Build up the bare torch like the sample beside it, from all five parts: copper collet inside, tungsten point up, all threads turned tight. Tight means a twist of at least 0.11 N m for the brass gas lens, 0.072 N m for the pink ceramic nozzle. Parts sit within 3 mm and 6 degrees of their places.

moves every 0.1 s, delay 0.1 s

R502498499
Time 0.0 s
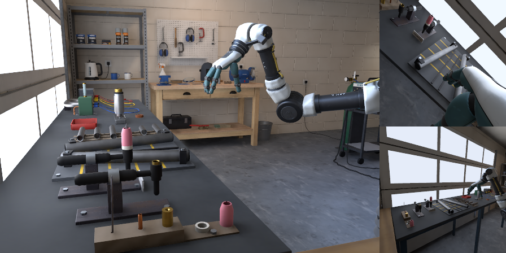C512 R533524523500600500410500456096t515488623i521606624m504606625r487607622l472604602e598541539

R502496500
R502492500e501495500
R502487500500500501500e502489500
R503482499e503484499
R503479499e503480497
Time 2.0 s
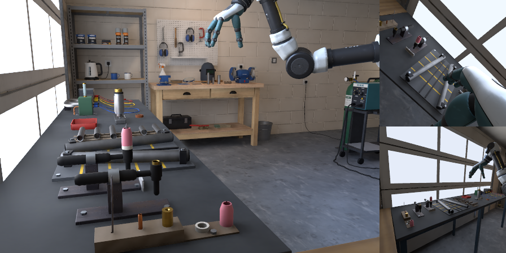C512 R533483523499600500410499456096t515488623i521606624m504606625r487607622l472604602e601498530

R501478499e502477499
R501478499e502477499
R501477499e502477500
R502478499e502478501
R502478499e502478500
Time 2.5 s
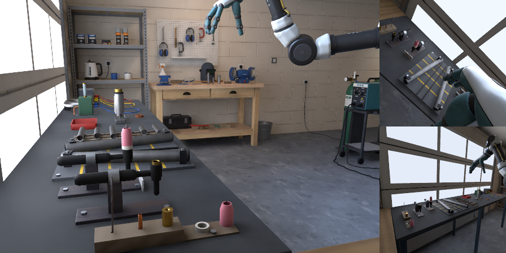C512 R533472523499600500410499456096t515488623i521606624m504606625r487607622l472604602e602487529

R501480500e502479501
R501480499e502479501
R501480499e502479501
R502480499e501479501
R502482499e502482502
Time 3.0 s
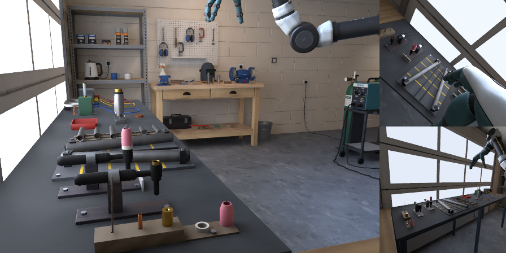C512 R533464523499600500410499456096t515488623i521606624m504606625r487607622l472604602e602478529

R502486499e503485504
R502491499e503490504
R502496500e503495504
hold
R502498500500500500500
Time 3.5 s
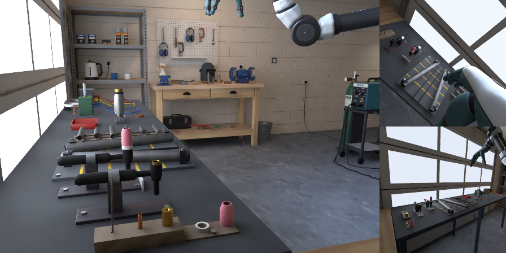C512 R533460523500600500410500456096t515488623i521606624m504606625r487607622l472604602e603473530

R502497499
hold
hold
R502498499
R501502498501502499500
R501509496501504499500
